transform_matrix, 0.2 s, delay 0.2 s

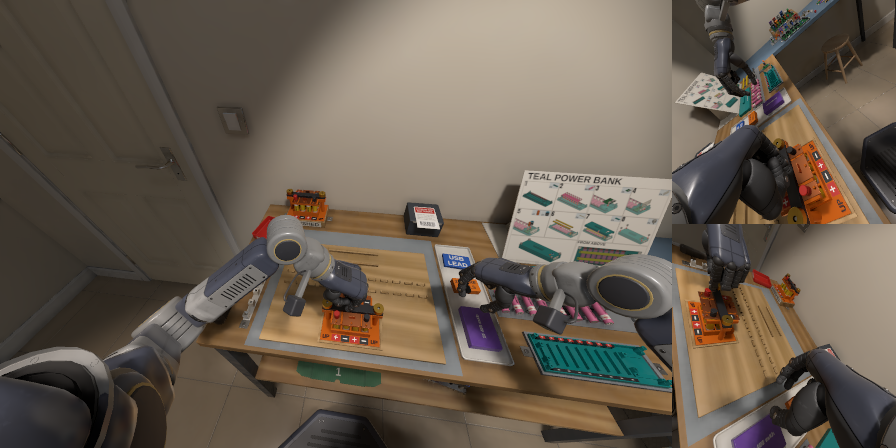R 391 -261 1007, 0 0 -100, 79 62 0, 31, tips 14 24 124, 24 70 126, 7 69 125, -10 40 66, -21 39 59. L 355 14 970, 0 0 -100, -7 100 0, 0, tips 21 -44 80, 17 -48 124, 6 -44 74, -10 -40 67, -22 -39 60. Base. Camera 114 10 1464, 72 9 -69, 13 -99 0
right matrix: -0.619 0.785 0.001 0.391 0.785 0.619 0.003 -0.261 0.002 0.003 -1.000 1.007; gripper: 0.031; thumb: 0.014 0.024 0.124; index: 0.024 0.070 0.126; middle: 0.007 0.069 0.125; ring: -0.010 0.040 0.066; little: -0.021 0.039 0.059
left matrix: -0.997 -0.073 0.001 0.355 -0.073 0.997 0.002 0.014 -0.001 0.002 -1.000 0.970; gripper: 0.000; thumb: 0.021 -0.044 0.080; index: 0.017 -0.048 0.124; middle: 0.006 -0.044 0.074; ring: -0.010 -0.040 0.067; little: -0.022 -0.039 0.060
base: 0.000 0.000 0.000

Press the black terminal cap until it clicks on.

right matrix: -0.619 0.785 0.001 0.392 0.785 0.619 0.004 -0.262 0.003 0.003 -1.000 1.006; index: 0.024 0.070 0.125; middle: 0.006 0.069 0.125; little: -0.021 0.039 0.058
left matrix: -0.997 -0.073 0.003 0.357 -0.073 0.997 0.002 -0.032 -0.003 0.002 -1.000 0.961; thumb: 0.021 -0.045 0.080; index: 0.017 -0.047 0.125; ring: -0.010 -0.039 0.067
